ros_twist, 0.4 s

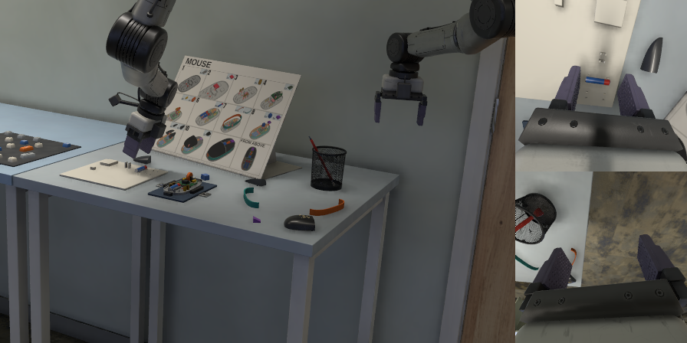R 54 -265 197, 0 0 -100, -43 -90 0, 94. L 347 318 63, 25 23 -94, 67 -74 0, 54. Base. Camera -1479 734 542, 89 -37 -27, -36 -93 6

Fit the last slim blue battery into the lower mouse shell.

right_twist: {linear: {x: 0.000, y: 0.000, z: 0.000}, angular: {x: 0.00, y: 0.00, z: 0.00}}
right_gripper: {position: 0.094}
left_twist: {linear: {x: -0.001, y: -0.002, z: -0.044}, angular: {x: 0.00, y: 0.00, z: 0.00}}
left_gripper: {position: 0.054}
cmd_vel: {linear: {x: 0.000, y: 0.000}, angular: {z: 0.000}}
